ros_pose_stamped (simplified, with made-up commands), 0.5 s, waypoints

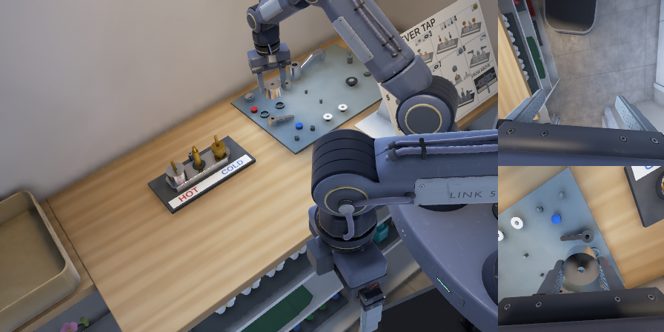R 236 -658 130, 0 0 -100, 99 -14 0, 51. L 427 127 382, 0 0 -100, 0 100 0, 110. Base. Camera 591 428 974, -15 -69 -71, -93 35 -14
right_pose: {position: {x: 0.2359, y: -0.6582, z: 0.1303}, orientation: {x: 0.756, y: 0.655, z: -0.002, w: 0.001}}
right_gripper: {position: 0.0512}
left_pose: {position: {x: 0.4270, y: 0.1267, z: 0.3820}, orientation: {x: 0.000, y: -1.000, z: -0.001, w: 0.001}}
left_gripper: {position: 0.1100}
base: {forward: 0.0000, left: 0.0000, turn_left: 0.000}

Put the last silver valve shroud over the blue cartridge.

right_pose: {position: {x: 0.4216, y: -0.5838, z: 0.1460}, orientation: {x: 0.627, y: 0.779, z: -0.001, w: -0.001}}
right_gripper: {position: 0.0433}
left_pose: {position: {x: 0.4271, y: 0.1268, z: 0.3819}, orientation: {x: 0.000, y: -1.000, z: 0.000, w: 0.000}}
